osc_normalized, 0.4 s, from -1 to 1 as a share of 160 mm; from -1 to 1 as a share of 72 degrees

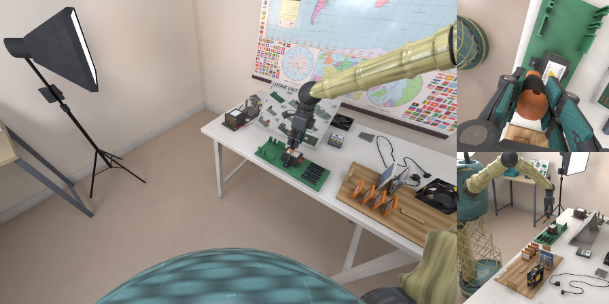R 704 -345 200, -2 -2 -100, 74 -67 0, 31. Camera 130 -4 731, 70 -4 -72, -5 -100 0

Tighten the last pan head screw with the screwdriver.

[-0.004, -0.008, -0.001, 0.002, -0.003, -0.628, 0.61]
